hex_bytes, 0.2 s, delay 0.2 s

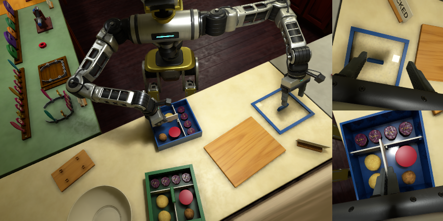R -83 838 486, 36 93 12, 33 0 -95, 3. L 494 791 535, 16 94 -30, -88 0 -47, 86. Base. Camera 940, -8 84 54, 100 9 0

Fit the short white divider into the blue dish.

7D3802871800800800FFF80080080080080080038B800800800
